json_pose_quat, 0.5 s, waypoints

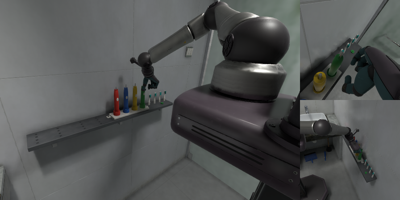R 597 -188 143, 23 5 -97, 19 -98 0, 17, tips 17 24 107, 17 69 108, 6 44 74, -10 40 66, -22 39 59. Base. Camera -24 394 415, 66 -66 -37, -69 -72 6
{"arm": {"position": [0.597, -0.188, 0.143], "rotation": [0.012, -0.988, -0.096, -0.118], "gripper": 0.017, "thumb": [0.017, 0.024, 0.107], "index": [0.017, 0.069, 0.108], "middle": [0.006, 0.044, 0.074], "ring": [-0.010, 0.040, 0.066], "little": [-0.022, 0.039, 0.059]}, "base": [0.000, 0.000, 0.000]}

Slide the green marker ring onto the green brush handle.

{"arm": {"position": [0.619, -0.374, 0.027], "rotation": [0.009, -0.990, -0.059, -0.130], "ring": [-0.010, 0.040, 0.065], "little": [-0.021, 0.039, 0.059]}}
